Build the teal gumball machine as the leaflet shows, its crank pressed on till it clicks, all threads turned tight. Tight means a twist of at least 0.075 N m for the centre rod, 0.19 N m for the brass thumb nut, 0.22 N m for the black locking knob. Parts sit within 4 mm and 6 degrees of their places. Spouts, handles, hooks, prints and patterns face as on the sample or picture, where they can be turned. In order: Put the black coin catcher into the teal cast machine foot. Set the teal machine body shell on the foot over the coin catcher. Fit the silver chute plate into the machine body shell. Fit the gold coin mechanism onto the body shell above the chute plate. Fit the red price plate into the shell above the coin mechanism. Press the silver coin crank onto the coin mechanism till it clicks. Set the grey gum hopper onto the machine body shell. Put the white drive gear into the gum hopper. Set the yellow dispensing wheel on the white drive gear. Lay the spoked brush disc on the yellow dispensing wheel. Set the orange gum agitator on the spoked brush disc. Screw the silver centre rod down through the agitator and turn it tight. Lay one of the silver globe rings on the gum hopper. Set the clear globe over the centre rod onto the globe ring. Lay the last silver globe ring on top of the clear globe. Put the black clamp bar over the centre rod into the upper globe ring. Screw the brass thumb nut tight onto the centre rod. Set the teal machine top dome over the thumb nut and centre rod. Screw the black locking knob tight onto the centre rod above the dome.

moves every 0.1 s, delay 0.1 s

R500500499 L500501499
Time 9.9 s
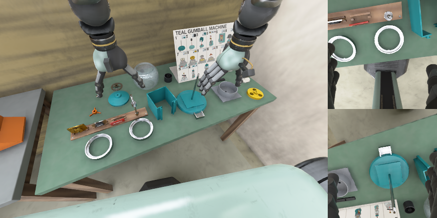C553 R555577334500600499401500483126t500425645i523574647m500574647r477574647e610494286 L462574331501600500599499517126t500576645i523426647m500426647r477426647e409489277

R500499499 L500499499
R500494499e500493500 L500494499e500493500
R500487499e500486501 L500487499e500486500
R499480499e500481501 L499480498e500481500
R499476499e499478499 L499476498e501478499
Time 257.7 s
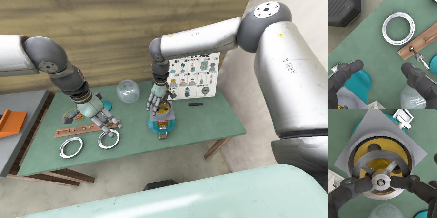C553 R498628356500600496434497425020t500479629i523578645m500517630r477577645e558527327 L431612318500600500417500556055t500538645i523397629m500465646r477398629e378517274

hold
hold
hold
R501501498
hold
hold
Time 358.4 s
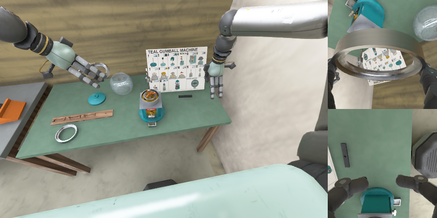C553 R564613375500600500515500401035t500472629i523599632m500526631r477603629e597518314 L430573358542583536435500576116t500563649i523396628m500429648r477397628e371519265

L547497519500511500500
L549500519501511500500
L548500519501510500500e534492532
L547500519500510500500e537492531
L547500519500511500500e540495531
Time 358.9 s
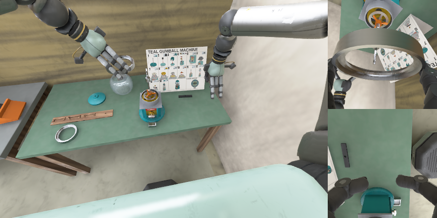C553 R564613375500600500515500401035t500472629i523599632m500526631r477603629e598518313 L456572369548584526452500588116t500563649i523396628m500429648r477397628e389515284

L545504518501510500500e539499528
L539509516501508500500e536503524
L525516510500505499500e522508517
L512524504500503499500
L503529500
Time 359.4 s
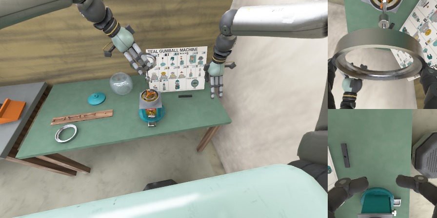C553 R564613375500600500515500401035t500472629i523599632m500526631r477603629e597518313 L476577378552583518466501594116t500563649i523396628m500429648r477397628e404517295

L500531498501500500500
L499533499
L499536499
L499540498
L500540499
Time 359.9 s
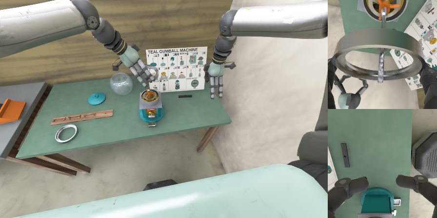C553 R564613375500600500515500401035t500472629i523599632m500526631r477603629e597518313 L477596378552583519466500594116t500563649i523396628m500429648r477397628e402528298

L500539499
L500539499
L499538499
L500536499e503518504
L500530499e502513503
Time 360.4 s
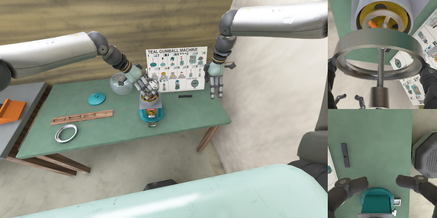C553 R564613375500600500515500401035t500472629i523599632m500526631r477603629e597518313 L476618378552583519466500594116t500563649i523396628m500429648r477397628e402539300

L500521499
L500511499
L500503499
hold
hold
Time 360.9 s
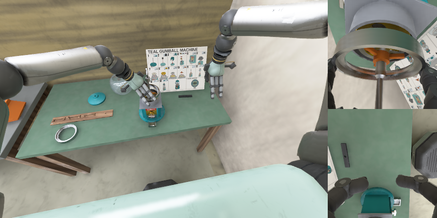C553 R564613375500600500515500401035t500472629i523599632m500526631r477603629e597518313 L477625378552584519466500594116t500563649i523396628m500429648r477397628e403542301

hold
hold
hold
L499499498
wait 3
L499502499501500497500
L498503500502500495500
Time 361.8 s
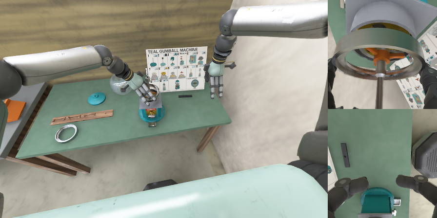C553 R564613375500600500515500401035t500472629i523599632m500526631r477603629e597518313 L476625378552583519466500594116t500563649i523396628m500429648r477397628e402542300

L497505500503500493500
L497505500504500492500
L498507499503500494500
L499508499502500496500
L500508499
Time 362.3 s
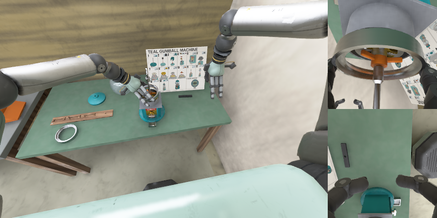C553 R564613375500600500515500401035t500472629i523599632m500526631r477603629e598518313 L476628378561576523466499594116t500563649i523396628m500429648r477397628e396549297

L499508499
L500506499
hold
L502501500
L503501500
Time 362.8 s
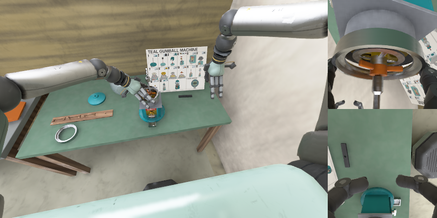C553 R564613375500600500515500401035t500472629i523599632m500526631r477603629e597518313 L476631378562575523466499594116t500563649i523396628m500429648r477397628e397551297

L503501500
L503500500500500501500
L502500500499500504500
L502500500498500505500
L501501499498500505500
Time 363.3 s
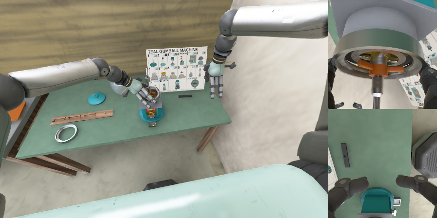C553 R564613375500600500515500401035t500472629i523599632m500526631r477603629e598518313 L477631379559577522466499594116t500563649i523396628m500429648r477397628e400549299

L500501499498500505500
L499501499499500504500
L499501499499500503500
hold
hold
